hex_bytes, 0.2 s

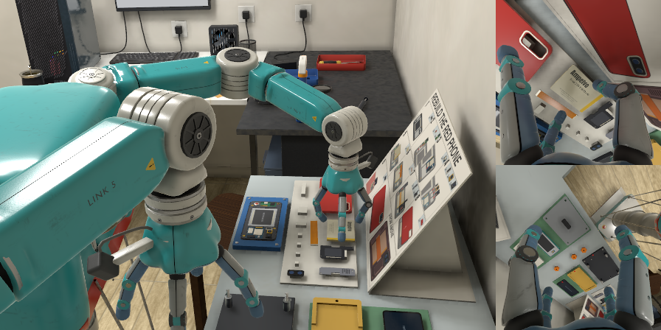R -83 401 456, 0 100 0, 2 0 100, 126, tips 0 -73 123, 72 0 123, 0 72 123, -72 0 123. L 171 638 996, 0 100 0, 99 0 -15, 59, tips 0 36 123, 95 0 109, 0 -37 123, -96 0 108. Base. Camera 687, -2 45 89, 100 5 0

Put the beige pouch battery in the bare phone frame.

8008008008008008000008008008008008008008008008008008008007FD7FF87B800800800876800800800800800800800800800800800800800800800
